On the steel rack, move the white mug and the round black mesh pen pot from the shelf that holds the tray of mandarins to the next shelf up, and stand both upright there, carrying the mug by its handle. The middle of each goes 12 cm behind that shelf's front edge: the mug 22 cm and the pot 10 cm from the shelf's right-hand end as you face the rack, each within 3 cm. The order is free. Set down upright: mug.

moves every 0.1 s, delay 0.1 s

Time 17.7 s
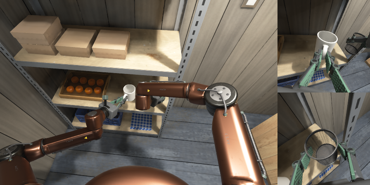C553 R530697387538566565586501448078e573609318 L474692375546546576585500448014e370662279

R497438467500498499500 L507432472501516500500
R498439469499498500500 L506431475501515500500
R499439471499498500500 L506430477501514500500e483426501
R499438475500498500500 L507429480501512499500e487425499
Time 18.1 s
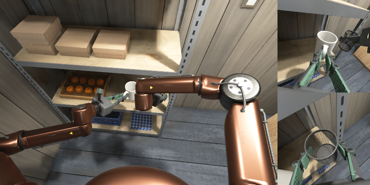C553 R529677377536566566587501451078e580595316 L476670366559546566574500433014e360639280

R500438477 L507428483501511499500e492427497
R500437480500498499500 L507428487501509499500
R501437482 L507428491501508499500
R501435487500498500500 L509428497501507499500
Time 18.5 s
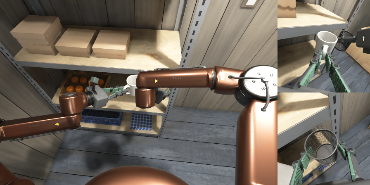C553 R529657369535566567588500453078e585581311 L478647360567546558565500424014e356615279

R500435493500498500500 L510429505501505499500
R500435502500497500500 L512433517
R500437512500497500500 L514440529501499499500
R501445527500497500500 L516452544501495499500
